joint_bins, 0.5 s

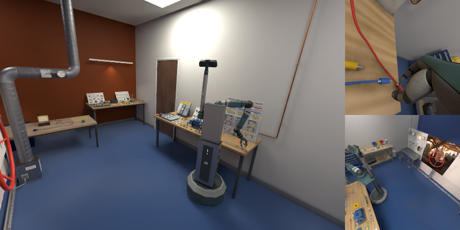R joints 77 75 123 -56 -25, 144 -373 835, -23 -13 -96, 54 -84 -2, 14, tips 15 26 124, 15 67 125, 6 44 75. Torso joints 855. Base. Camera -1796 -439 1711, 82 50 -28, 53 -85 5

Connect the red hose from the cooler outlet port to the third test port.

132 131 119 128 106 37 128 128 128 128 128 128 128 128 128 128 128 128 128
